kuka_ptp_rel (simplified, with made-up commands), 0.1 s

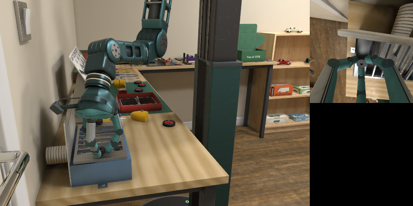R joints -57 13 85 12 -59 161, 302 381 87, 0 0 -100, -29 -96 0, 19, tips 0 -18 151, 16 9 151, -16 9 152. Torso joints 809. Base. Camera 237 1001 401, -11 -95 -30, -99 12 0

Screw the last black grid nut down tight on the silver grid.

GRIP(4.9)
SET_thumb({thumb_x 0.0, thumb_y -6.0, thumb_z 3.0})
SET_index({index_x 6.0, index_y 5.0, index_z 4.0})
SET_middle({middle_x -7.0, middle_y 4.0, middle_z 4.0})
